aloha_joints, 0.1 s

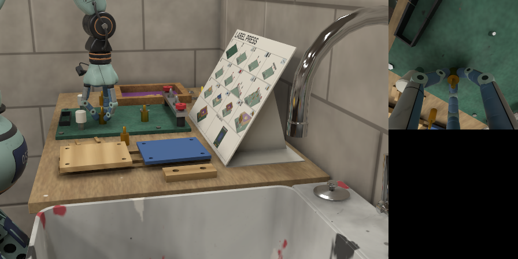R joints -15 12 141 -3 21 7, 271 83 37, -2 1 -100, 98 18 -2, 17, tips 0 -16 147, 14 8 147, -15 9 146. Torso joints 268. Base. Camera 266 -1184 391, 20 93 -30, 98 -21 1
[-0.262, 0.208, 2.454, -0.053, 0.358, 0.127, 0.12, 0.000, -0.016, 0.147, 0.014, 0.008, 0.147, -0.015, 0.009, 0.146, 0.268, 0.000, 0.000, 0.000]

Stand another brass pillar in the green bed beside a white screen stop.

[-0.261, 0.205, 2.455, -0.052, 0.361, 0.125, 0.02, 0.000, -0.017, 0.147, 0.015, 0.009, 0.147, -0.016, 0.010, 0.146, 0.268, 0.000, 0.000, 0.000]
